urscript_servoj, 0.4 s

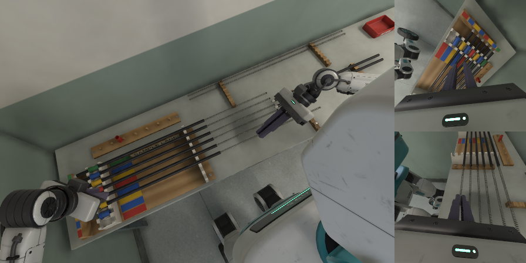R joints 40 73 -57 119 -63 55 -54, 353 -145 63, -2 77 -64, 98 -11 -17, 6. L joints 124 82 -112 112 94 -89 -21, 422 409 169, 19 -2 -98, 76 63 14, 19. Torso joints 269. Base. Camera 201 147 775, 37 -13 -92, -50 -86 -8
servoj([0.7053, 1.2699, -0.9914, 2.0692, -1.1044, 0.9580, -0.9342]) # right
rq_move(243) # right
servoj([2.1681, 1.4268, -1.9607, 1.9531, 1.6459, -1.5488, -0.3708]) # left
rq_move(217) # left
set_torso([0.269])
set_base([0.000, 0.000, 0.0000])

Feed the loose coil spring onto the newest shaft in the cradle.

servoj([0.8446, 1.0062, -1.1200, 2.0957, -1.3843, 0.8969, -0.5841]) # right
rq_move(255) # right
servoj([2.1702, 1.4262, -1.9590, 1.9519, 1.6481, -1.5519, -0.3713]) # left
set_torso([0.268])
